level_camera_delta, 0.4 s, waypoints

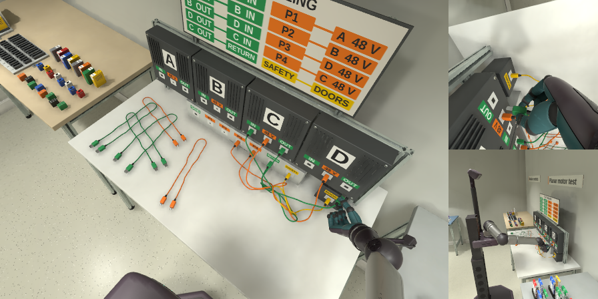R 389 773 332, -6 13 99, 0 99 -13, 1, tips 12 36 123, 16 58 125, 7 45 62, -10 43 56, -22 42 51. Base. Camera 1760, 2 83 56, 100 -3 0

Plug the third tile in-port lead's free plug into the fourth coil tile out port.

R516519516510486507499t506524490i505476490m500500500r500499500l500500500 B500500500
